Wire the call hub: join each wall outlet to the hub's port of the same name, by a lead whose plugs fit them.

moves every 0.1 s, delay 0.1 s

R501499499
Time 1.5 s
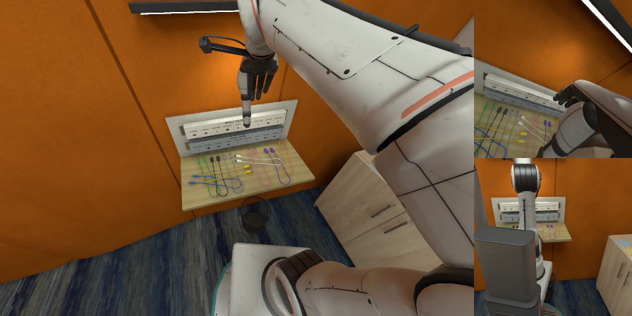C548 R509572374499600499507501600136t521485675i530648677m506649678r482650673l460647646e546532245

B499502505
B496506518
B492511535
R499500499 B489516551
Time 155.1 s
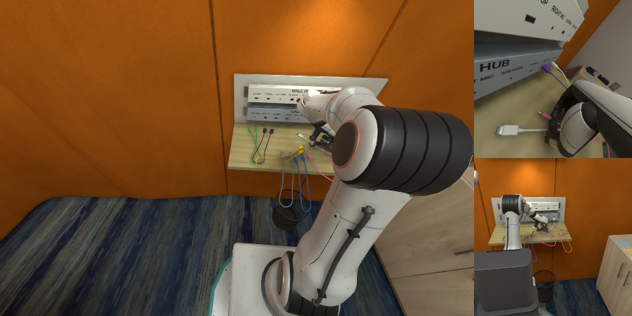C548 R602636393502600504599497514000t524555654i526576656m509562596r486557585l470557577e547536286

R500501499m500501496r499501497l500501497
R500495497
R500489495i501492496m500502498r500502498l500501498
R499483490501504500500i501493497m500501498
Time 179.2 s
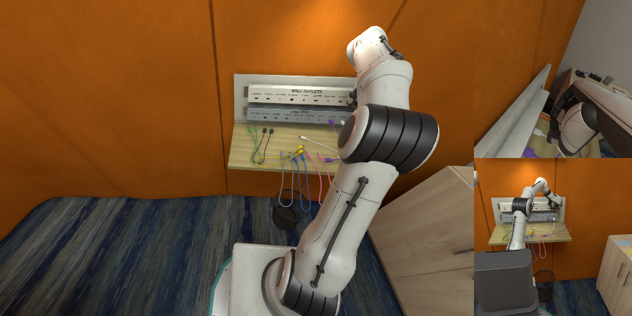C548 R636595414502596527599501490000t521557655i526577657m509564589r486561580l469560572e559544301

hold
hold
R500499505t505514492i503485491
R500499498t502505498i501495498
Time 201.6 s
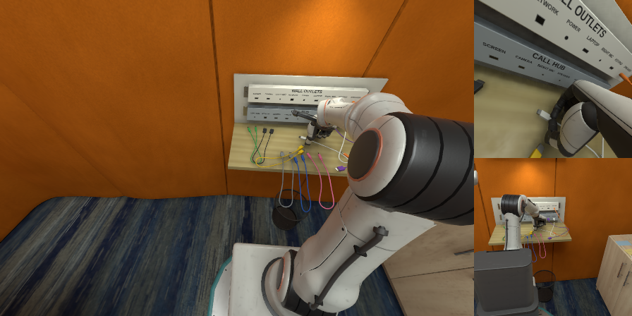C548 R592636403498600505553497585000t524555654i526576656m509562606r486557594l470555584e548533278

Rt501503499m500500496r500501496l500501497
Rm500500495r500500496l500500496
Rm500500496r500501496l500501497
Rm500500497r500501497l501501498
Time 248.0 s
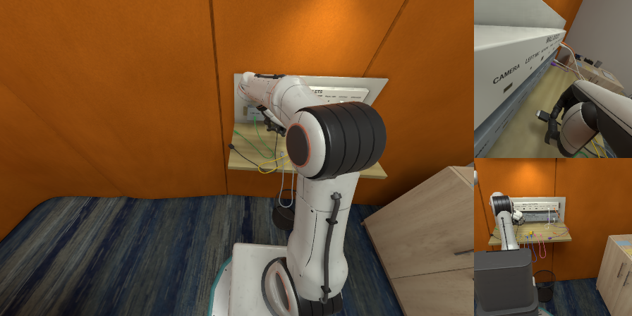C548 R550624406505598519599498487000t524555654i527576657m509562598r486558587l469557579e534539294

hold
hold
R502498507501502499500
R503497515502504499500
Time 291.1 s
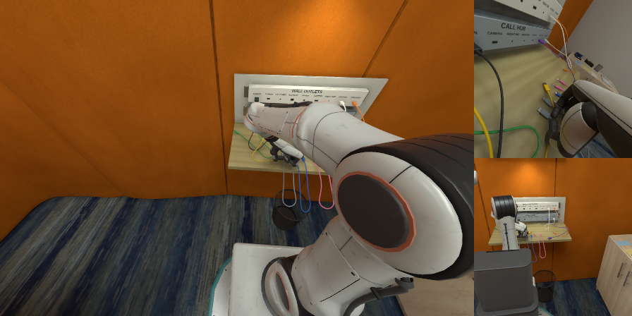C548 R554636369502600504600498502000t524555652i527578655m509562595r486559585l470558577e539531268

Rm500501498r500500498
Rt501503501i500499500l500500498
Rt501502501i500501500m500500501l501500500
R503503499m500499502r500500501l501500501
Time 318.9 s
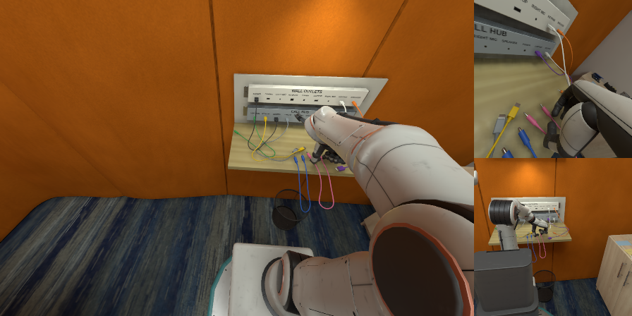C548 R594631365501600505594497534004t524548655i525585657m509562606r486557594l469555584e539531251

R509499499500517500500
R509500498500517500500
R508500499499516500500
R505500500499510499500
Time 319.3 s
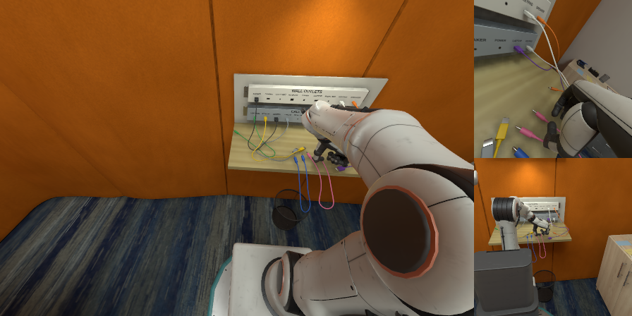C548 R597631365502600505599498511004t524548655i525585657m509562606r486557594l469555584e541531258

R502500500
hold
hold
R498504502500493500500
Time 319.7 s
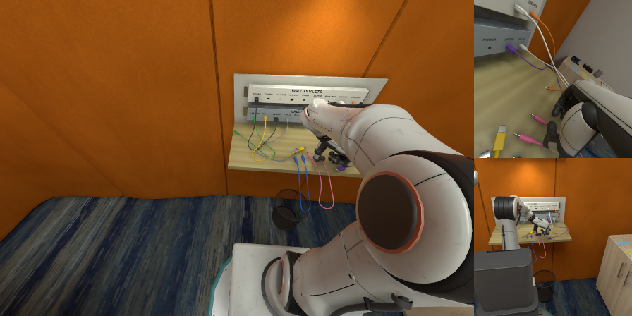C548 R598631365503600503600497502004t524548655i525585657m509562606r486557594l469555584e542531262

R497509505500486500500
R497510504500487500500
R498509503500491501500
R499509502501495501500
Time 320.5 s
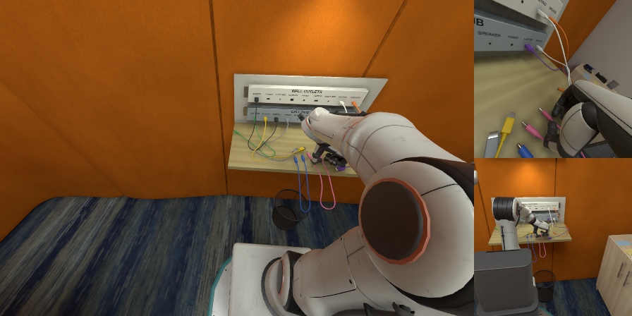C548 R597636367502600505598497521002t524550654i526583656m509562606r486557594l469555584e542531260

Rt500503501i500496501
Ri500496501
Rt500502501i500496501
Rt500503501i500496501
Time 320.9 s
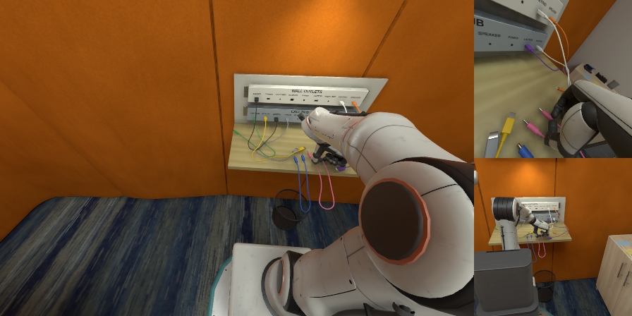C548 R597636367502600505598497521000t524553654i526579656m509562606r486557594l469555584e542531260

Ri500496501
Rt501501500i500499500m500500499r500500499
Rt501505498i501496498m500500496r500500496l501500497
Rt501508496i501492496m500499495l501501496
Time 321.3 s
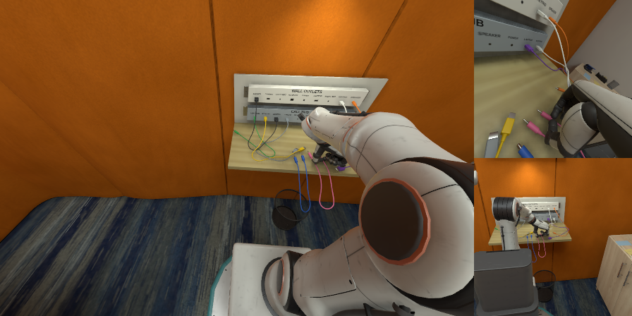C548 R597636367502600505598497521000t524554654i526577656m509562605r486557593l470555584e541531260

Rm500500495r500500496
Rt501507498i501494498m500500495r500500496l501501496
Rt501503500i501497500m500500495r500500496
Rt501502500i500498500m500500496r500501496l500501497
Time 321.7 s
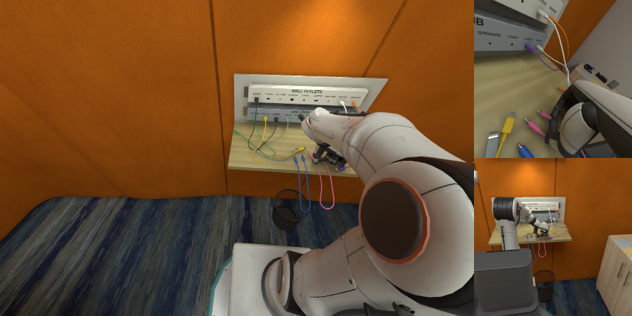C548 R597636367502600505598497521000t524555653i527575655m510562598r486557588l470557579e542531260

hold
Rm500501501r499501500l500500501
hold
hold
R500500498
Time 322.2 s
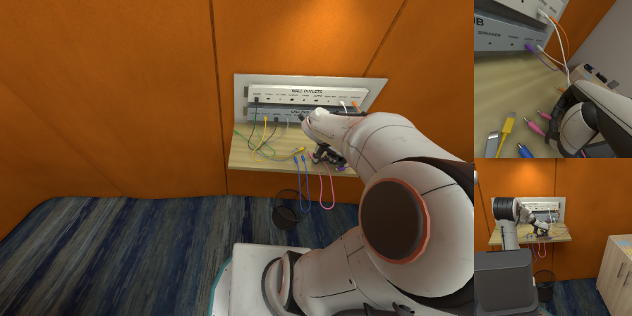C548 R597636367502600505598497521000t524554653i527575655m510562596r486558586l469557577e542531260

R500494498499501500500
R499488502502505500500m499500501r500500501
R497484509504509501500
R496483514505512502500t500503499i500497499
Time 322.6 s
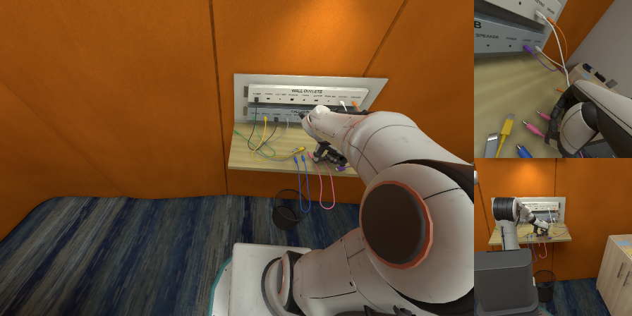C548 R597635367502600505598497520000t524554654i526575656m510562597r486558586l469557578e541531259

R495483518506514502500t500504499m500500499r500501499l501500499
R495484520507515502500i501496498r500501498
R494485521507514502500t501505498i501495497m500500498r500501497l500500498
R491484527505509501500t501506498i501494497m500501498
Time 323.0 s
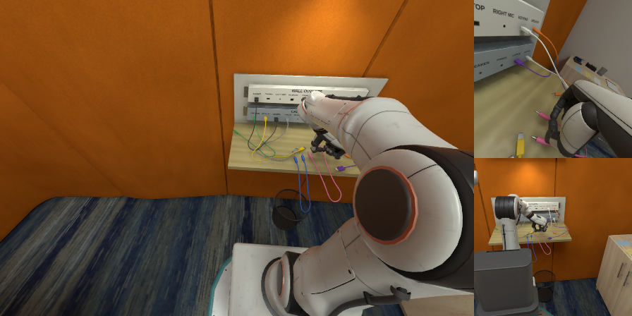C548 R595626375501599515600499497000t524555654i526575656m509562596r486559586l470557578e542531265

R486483534502505501500m500501497r500501497l500501498
R481486538t501507497i501493497m500501497l501501498
R478491538t501508496m500500497r500501498l501501498
R476500534501499500500i502492496r500501498l500501498
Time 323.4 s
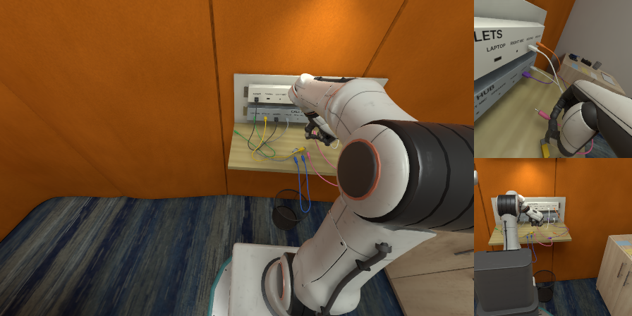C548 R589620389502598518599501487000t525556654i527574656m509563593r486560583l469558575e543533276

R477509528t501509496m500500498r499501498
R483515520m500501498r499501498
R491516513
R497510505
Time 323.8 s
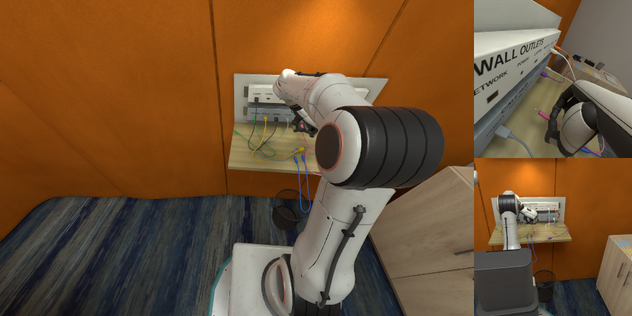C548 R580623402502598518599500487000t525556655i528574656m509564590r485561580l469559573e542536288

hold
Rt500508496i500493496l501500499
Rt500505498i500495498m500500499r500501499
Rt500504498i500496498
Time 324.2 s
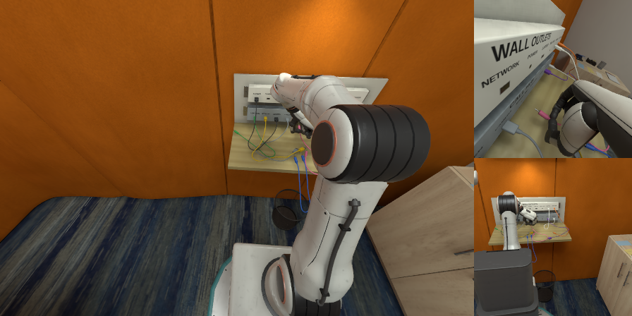C548 R579626404502598519599501488000t525556655i527574656m509564589r485561580l469559573e541537290

Rm500500501
R501499498l500500501
Rr500500501
hold
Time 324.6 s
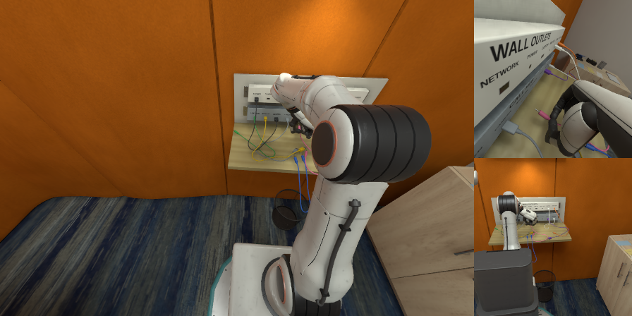C548 R579626404501598519599501488000t524556655i527574657m509564589r486561579l469559572e542537290

hold
R501497505500499500500
R501494512500498500500
R501494514500497500500
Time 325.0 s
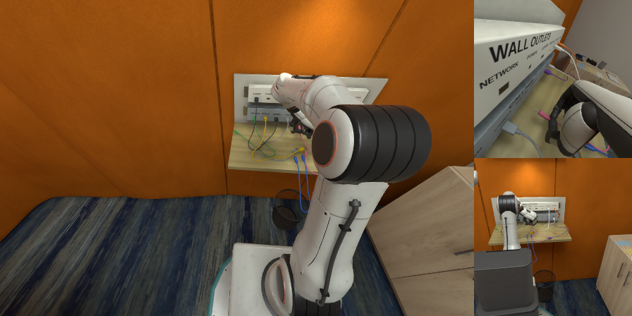C548 R579625405501598519599501488000t524556655i527574657m509564590r486561580l468559573e542537290

R501496511500497500500
R501497506l501500500
hold
hold
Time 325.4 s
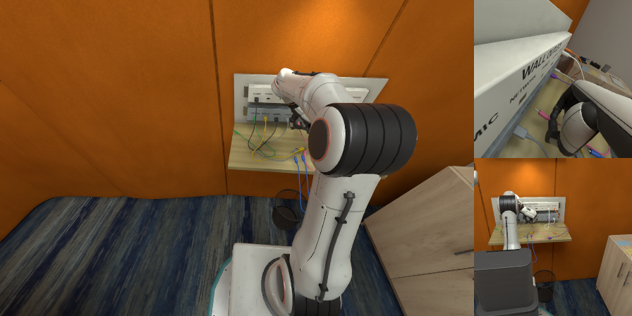C548 R579624410501598518600501492000t524556655i527574657m509564590r486561580l468559573e542538294

hold
R500499502
R501499506
R501500506
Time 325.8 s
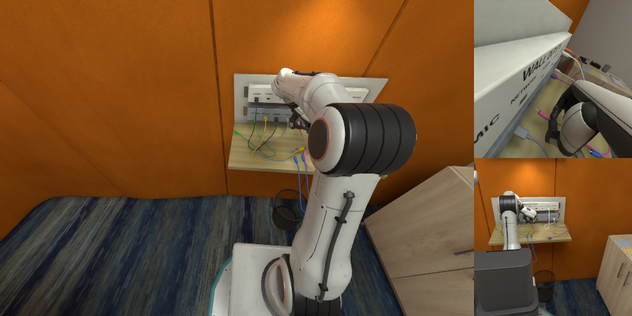C548 R579624410501598519600501492000t524556655i527574657m509564590r486561581l469559573e542538294

R501499505
R500499503
R501499502501500500500
R500496501503500500500
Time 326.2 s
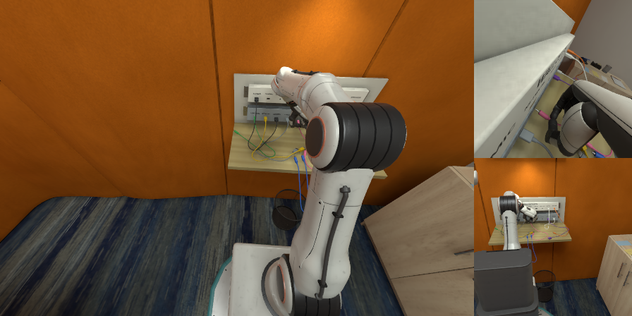C548 R580624413501598519600501492000t524556655i527574657m509564590r486561581l469559573e542540297

R500493499505500500500
R500492498506500499500
R500493499506500499500
R500495502
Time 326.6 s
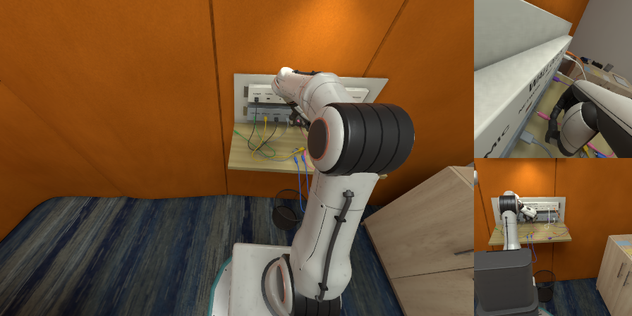C548 R580622413501597524600501492000t524556655i526575657m509564590r486561581l469559573e542538294

R501498504
R501499503t501505498
Rt502506497i501494497r500500499
Rt502507497i501493497m500500499
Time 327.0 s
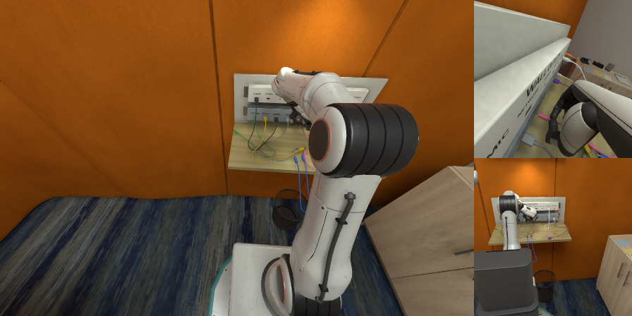C548 R580621415502596527600501492000t523556655i526575657m509564590r486561581l469559573e542538293

Rt502508496i502492496l501500499
Rt502509496i502491495
hold
Rt502510495i501490494
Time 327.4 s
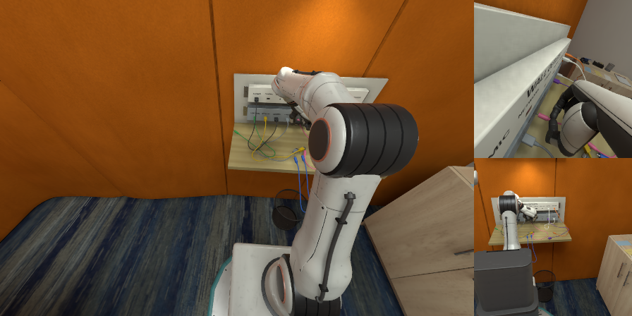C548 R580621415502596527600501492000t523556655i527575658m509564589r486561580l469559572e542538293

Rt503512494i502488493
R500499502t503515492i503485491m500500501
R500499504t504518490i504482489
R500499505t504519489i504481488
R500498506m500500499
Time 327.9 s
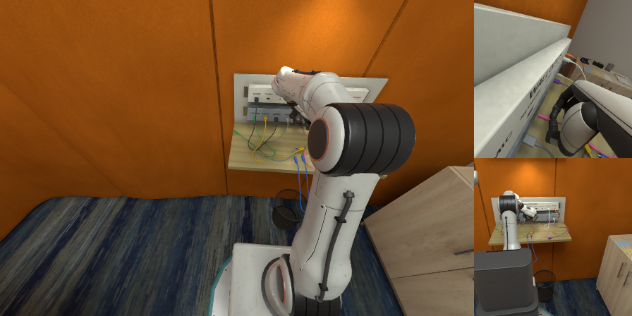C548 R580621416502596527600501492000t523556655i527575658m509564589r486561580l469559572e542538294

R500498506
R500498507
R500498507
R500498507
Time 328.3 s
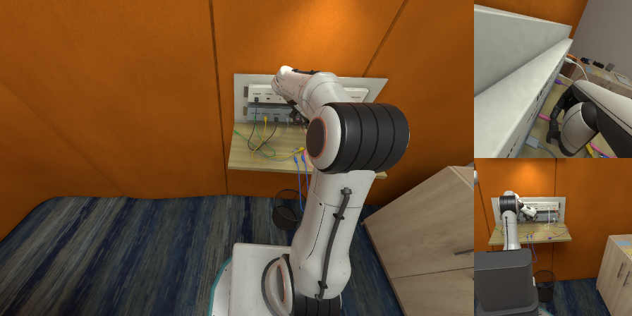C548 R580621417502596527600501492000t522556655i526575658m509564589r486561580l469559572e542539296

R500497508
R501497510
R501497511
R501497512
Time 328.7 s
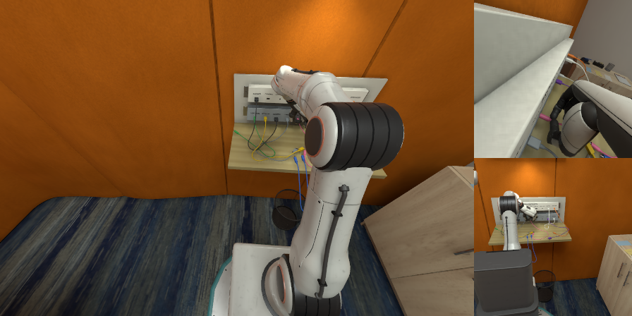C548 R580621419502596527600501491000t520556655i526575658m509564589r486561580l469559572e542540298

R501497513
hold
hold
R500498505t507517491i504483489m500500501l500500501
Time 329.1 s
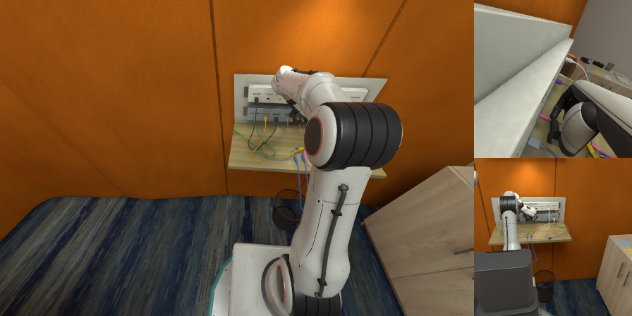C548 R580621419502596527600501491000t520557655i526576658m509564589r486561580l469559572e542540299

R500499498t506507495i502493494m500500503r500498505l502497503
R500499496t505496499i500505498m500498509r500495508l501498506
Rt504492500i499509499m499498514r500498507l501498507
R500498498t502491500i498510500r500499504l500499505
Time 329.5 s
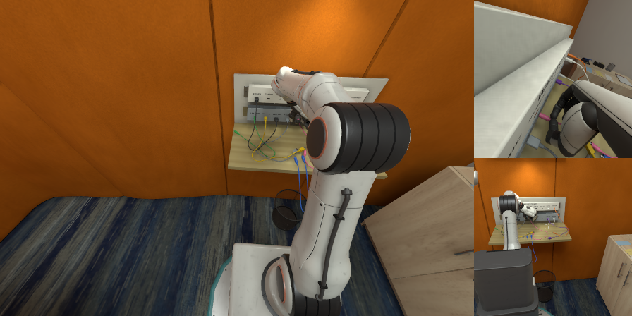C548 R580621417502596528600501492000t524555654i527578656m509562596r486557586l470557577e542539295

R501499497t500495501i499505501m500500507r500500503
R501495495i500501500r500500503l500500502
R500490494r500500503l500500503
R500486492t500501500r500500503
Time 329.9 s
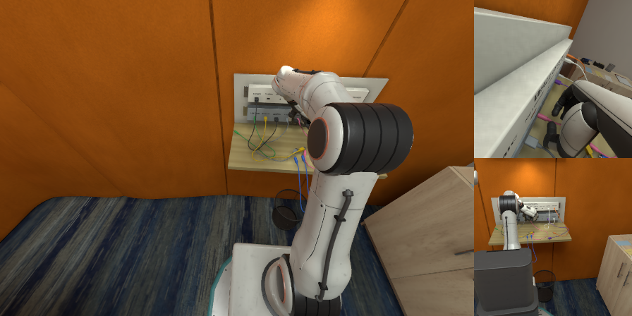C548 R580620416502596527600501492005t525548655i525585657m509562605r486557591l469556582e542539294

R499486490r500500503l501500502
R496489482499499500500
R493493473499497500500
R490494463498496500500
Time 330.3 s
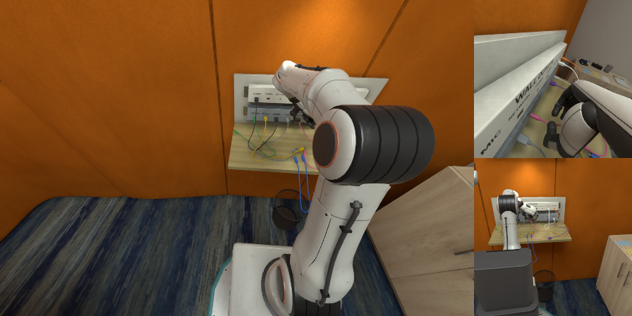C548 R579615410501596527600500493004t525549655i525585657m509562605r486557594l470556584e542536289

R488492457497496499500
R487492454497496499500
R486493455497496500500
R479494458496496500500
